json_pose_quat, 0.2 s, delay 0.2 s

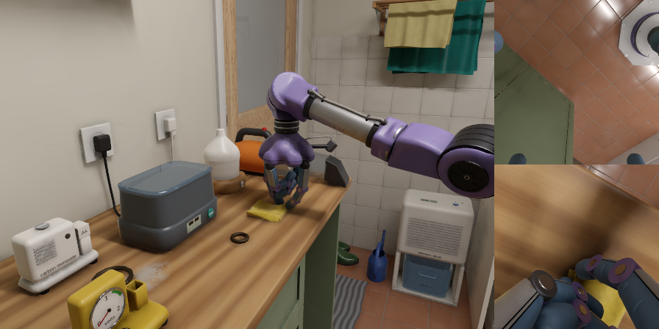R 677 -517 20, 0 0 -100, 33 94 0, 0, tips 0 22 145, 12 0 179, 0 -23 106, -17 0 179. L 444 405 245, 0 0 -100, 0 -100 0, 195, tips 0 110 179, 110 0 179, 0 -110 179, -110 0 179. Camera 389 250 379, 44 -85 -30, -89 -45 -2
{"right": {"position": [0.677, -0.517, 0.020], "rotation": [0.001, -0.169, -0.986, -0.001], "gripper": 0.000, "thumb": [0.000, 0.022, 0.145], "index": [0.012, 0.000, 0.179], "middle": [0.000, -0.023, 0.106], "ring": [-0.017, 0.000, 0.179]}, "left": {"position": [0.444, 0.405, 0.245], "rotation": [0.000, 1.000, 0.000, 0.000], "gripper": 0.195, "thumb": [0.000, 0.110, 0.179], "index": [0.110, 0.000, 0.179], "middle": [0.000, -0.110, 0.179], "ring": [-0.110, 0.000, 0.179]}}

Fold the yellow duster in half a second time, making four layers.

{"right": {"position": [0.687, -0.515, 0.048], "thumb": [0.000, 0.031, 0.132], "index": [0.013, 0.000, 0.178], "middle": [0.000, -0.025, 0.111]}}
